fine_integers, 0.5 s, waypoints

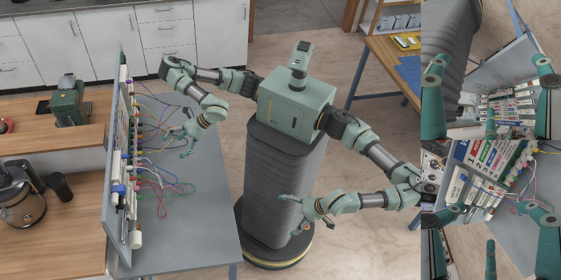R 467 -290 426, 53 -52 -67, -48 47 -74, 96, tips 0 -56 147, 49 28 147, -48 28 147. L 383 232 285, -2 -53 -85, 88 39 -27, 142, tips 0 82 147, 71 -41 147, -71 -41 147. Base. Camera 1109 422 1491, -52 -43 -74, -61 80 -4
46748,-29028,42596,-10188,24110,-10672,9581,0,-5613,14671,4863,2796,14682,-4813,2762,14677,38285,23161,28540,14387,23898,-7050,14210,0,8200,14657,7108,-4105,14653,-7108,-4105,14653,0,0,0

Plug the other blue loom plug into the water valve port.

46218,-28552,42464,-10247,24251,-10475,9623,0,-5659,14688,4895,2805,14682,-4906,2769,14660,38305,23109,28546,14388,23910,-7042,14210,0,8202,14656,7109,-4106,14652,-7108,-4105,14653,1,-1,-1
